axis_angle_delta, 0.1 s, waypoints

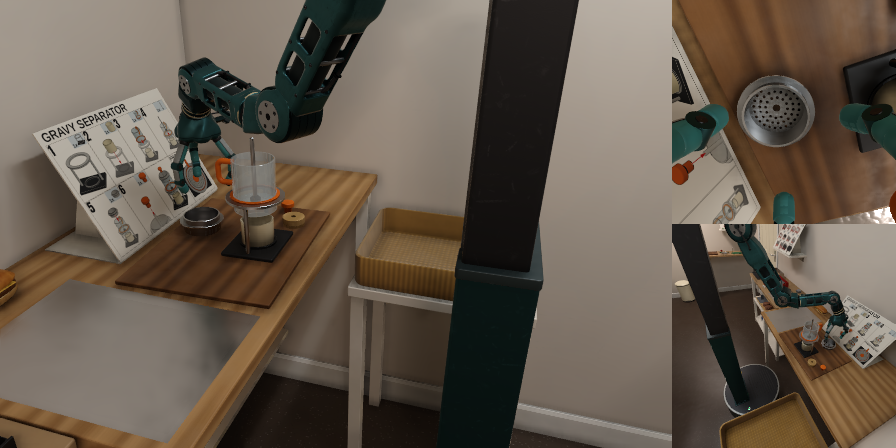R 514 -262 130, -2 1 -100, -68 73 2, 93, tips 0 -55 153, 48 28 153, -47 27 153. Base. Camera -90 771 589, 25 -86 -44, -96 -28 1

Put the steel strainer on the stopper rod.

position: 0.8 0.4 -3.0; rotation: -0.27 -0.87 0.42 1.1; gripper: 9.4; thumb: 0.0 0.0 0.0; index: 0.0 0.0 0.0; middle: 0.0 0.0 0.0
base: -0.1 0.0 0.0
